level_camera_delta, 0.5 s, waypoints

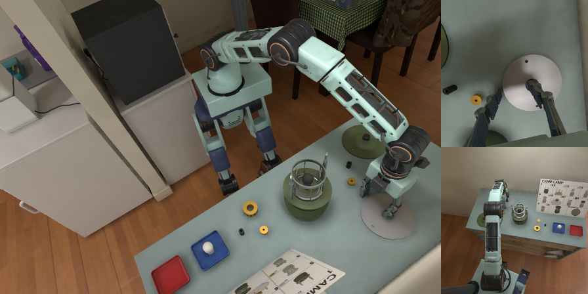R 315 826 374, 0 100 -1, 51 0 -86, 70. Base. Camera 1706, -16 77 62, 98 20 0

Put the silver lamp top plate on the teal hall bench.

R498455501500500500501 B500500500
